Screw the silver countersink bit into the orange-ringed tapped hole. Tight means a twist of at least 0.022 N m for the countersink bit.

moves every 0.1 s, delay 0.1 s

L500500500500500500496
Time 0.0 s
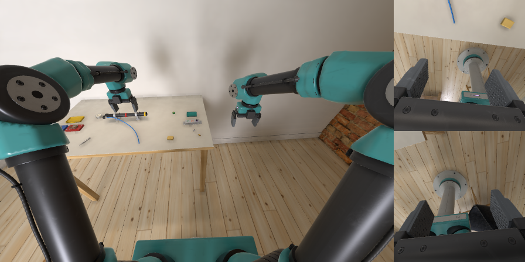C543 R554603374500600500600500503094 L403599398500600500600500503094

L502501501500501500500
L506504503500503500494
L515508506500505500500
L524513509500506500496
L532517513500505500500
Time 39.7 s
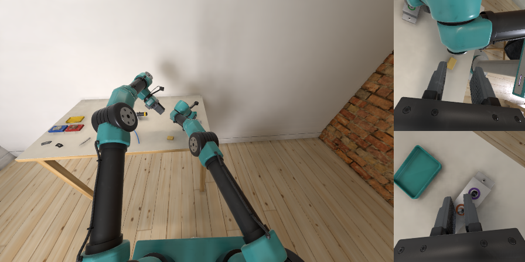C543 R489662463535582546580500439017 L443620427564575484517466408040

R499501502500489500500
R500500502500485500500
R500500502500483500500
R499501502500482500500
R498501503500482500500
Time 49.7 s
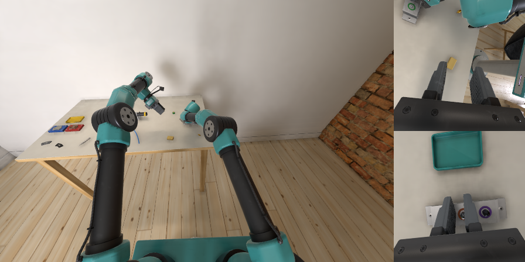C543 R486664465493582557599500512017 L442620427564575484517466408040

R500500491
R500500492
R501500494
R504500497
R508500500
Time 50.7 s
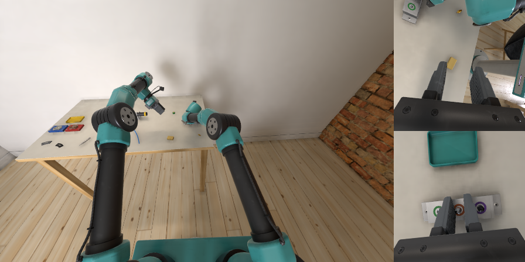C543 R488663465493582557599500512017 L443620427564575484517466408040

R500500505
R496500502
R492500500
R494500498
R498500496 L500500500
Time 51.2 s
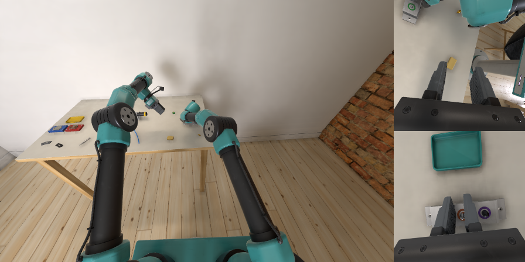C543 R486664465493582557599500512017 L442620427564575484517466408040

R500500493
R500500491
R500500493
R501500495
R504500498
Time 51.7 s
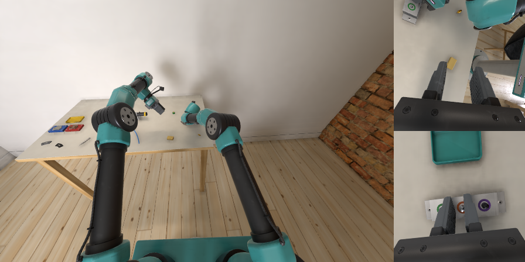C543 R486663462493582557599500512017 L442620427564575484517466408040

R508500500
R506500502
R502500504 L500500500
R501500507
R500500508
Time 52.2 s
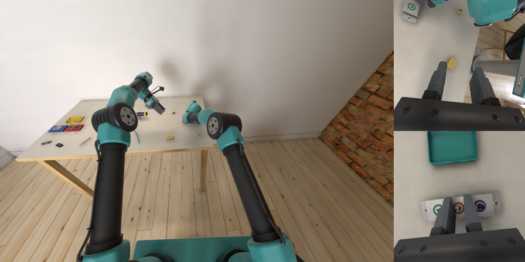C543 R488663464493582557599500512017 L443620427564575484517466408040

R500500506
R501500503
hold
hold
R501500502
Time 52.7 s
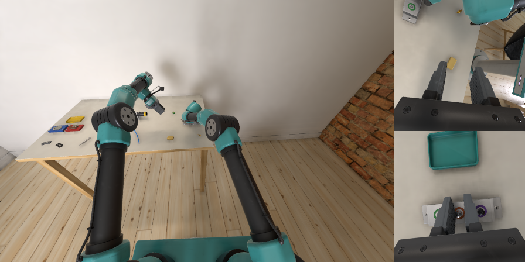C543 R488663465493582557599500512017 L443620427564575484517466408040

R501500503
R501500503
hold
hold
hold
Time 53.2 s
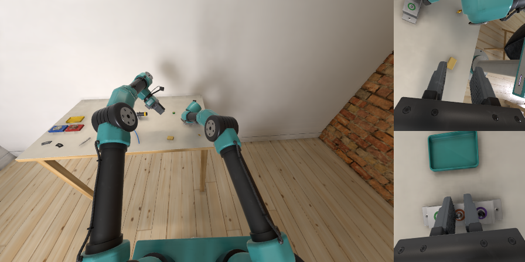C543 R488663466493582557599500512017 L442620427564575484517466408040

R496500500
R492500499
R494500498
R498500497
R500500495
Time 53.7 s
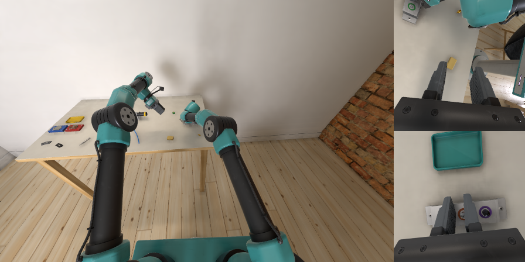C543 R486664465493582557599500512017 L442620427564575484517466408040

R500499493
R500500493 L501500500
R500500494
R500500496 L500500500
R500500498
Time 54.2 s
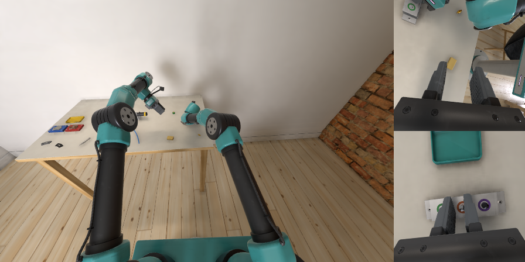C543 R486663462493582557599500512017 L443621427564575484517466408040

R501500500
R503500502
R503500502500495500500
R500500501500488500500
R499499500500485500500
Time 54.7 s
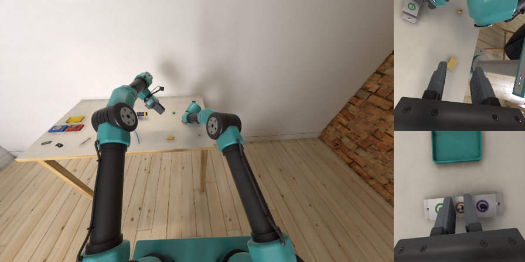C543 R487663463488582556598500521017 L443620427564575484517466408040

R499500500500484500500
R499500501500483500500
R498501500500483500500
R498500500500483500500
R499499500500483500500
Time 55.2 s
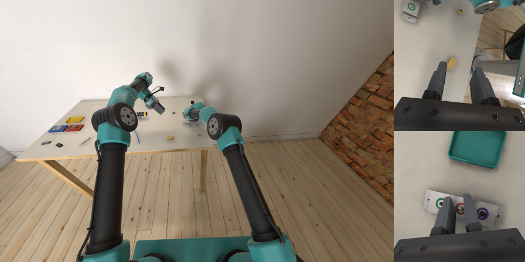C543 R486663463470582549585500553017 L443621427564575484517466408040

R498499500499483500500
R498500499499482500500
R498501499500482500500
R499500500500483500500
R499500500500484500500
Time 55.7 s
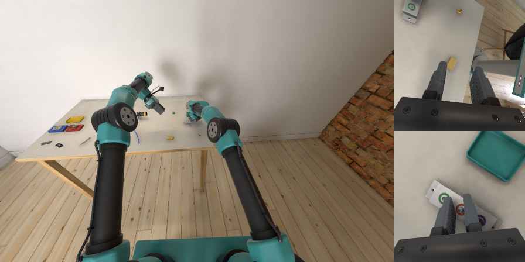C543 R485663463457582537566500575017 L442621427564575484517466408040

R499499499500487500500
R499500499500493500500
hold
hold
R500500500500500500483
hold
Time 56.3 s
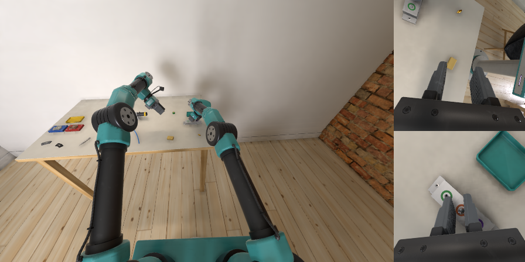C543 R485663462452582532556500583015 L443621427564575484517466408040

hold
hold
hold
hold
R500500500500506500500
R500500501500512500500
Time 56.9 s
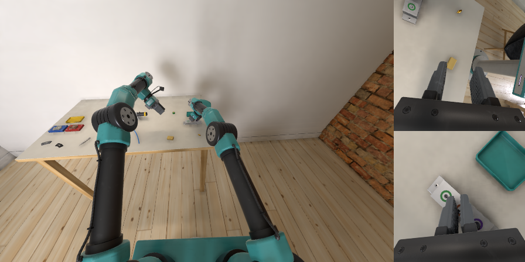C543 R485663463453582533557500582008 L443621427564575484517466408040

R501501501500515500500
R501501501500518500500
R501501501499519500500
R501501501499518500500
R501501501500518501500
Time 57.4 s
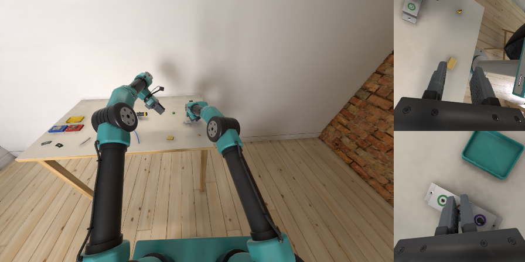C543 R486663463466582546580499560008 L443620427564575484517466408040

R501501501500519501500
R501501500500519500500
R501501500500518501500
R501500500500518501500
R501500500500518501500
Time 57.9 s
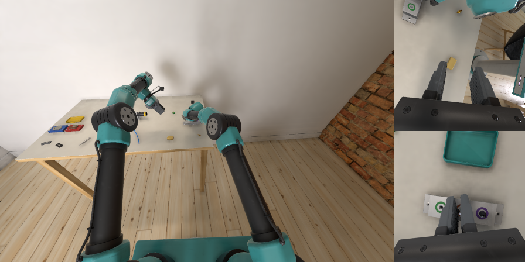C543 R487663464486582556596499526008 L443621427564575484517466408040

R502500500500519501500
R502501500500519501500
R502501500500519501500
R501501500500519500500
R501501500499519500500 L500500500
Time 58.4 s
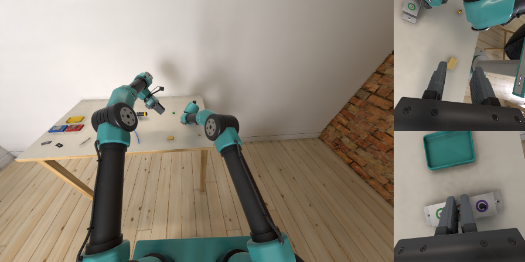C543 R488663464505582557600500492008 L443620427564575484517466408040

R501501500500519501500
R502501499500519500500
R502501499500519500500
R502501500500519501500 L500500500
R501500500500518500500
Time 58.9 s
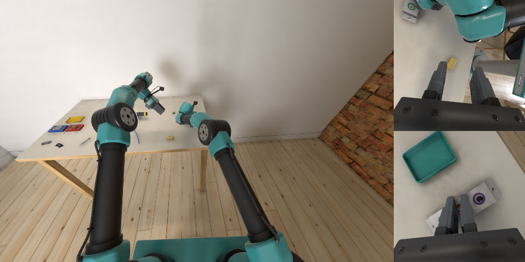C543 R489663463523582553592500461008 L442621427564575484517466408040

R501500500500516500500
R501500500501514500500
R501500500501511500500
R501501500500508500510
R501501500500505501508
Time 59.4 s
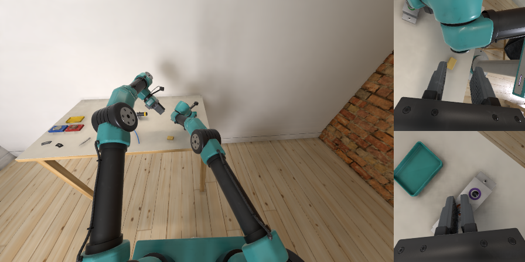C543 R489663463535582545579499439009 L443621427564575484517466408040

hold
R500499500
hold
hold
hold
R499497499
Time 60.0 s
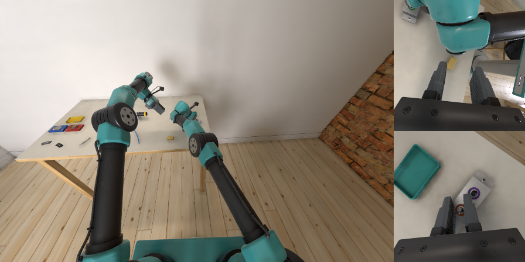C543 R489663463536582544578500437017 L442621427564575484517466408040

R499493498
R498486496500499500500
R498479493500498500506
R500474489500495500500
R504473486500493500512
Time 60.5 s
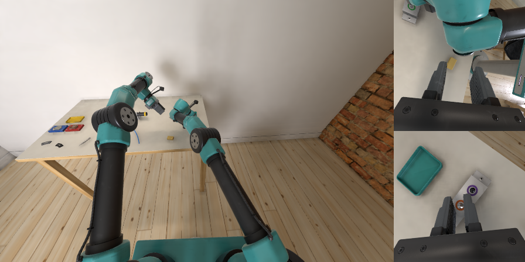C543 R488655460534582546580500440023 L442621427564575484517466408040

R507470482500490500500
R509470477500486500500
R511469476500485500506
R511473478499486500500
R509479482499489500500
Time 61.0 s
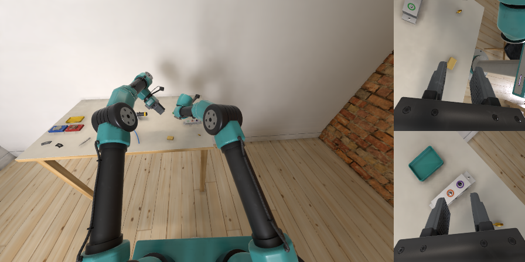C543 R493639448523582553592500461038 L442621427564575484517466408040

R506486489499493501500
R503494495499496501500
R502498498
R501499500500500500503
R500500500
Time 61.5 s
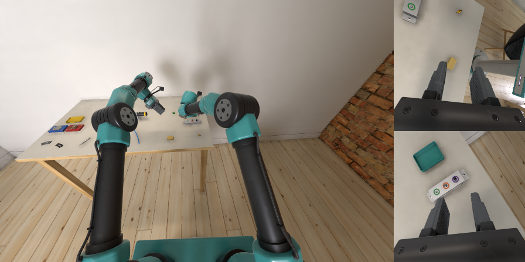C543 R495635445518582554595500468041 L442621427564575484517466408040

hold
hold
hold
hold
hold
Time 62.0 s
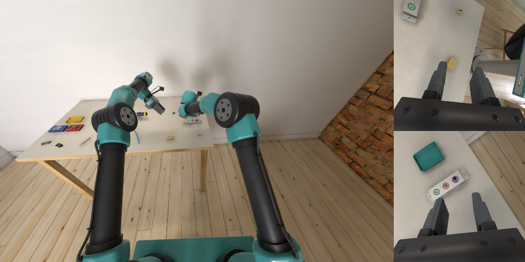C543 R495635445519582554595500467041 L442621427564575484517466408040

hold
hold
hold
hold
hold
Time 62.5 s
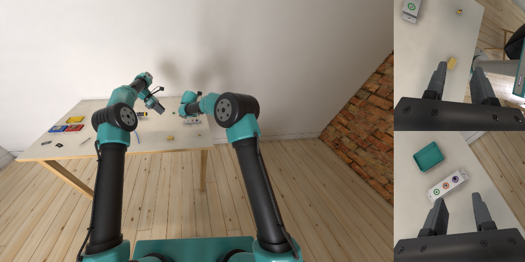C543 R495635445519582554595500467041 L442621427564575484517466408040

done
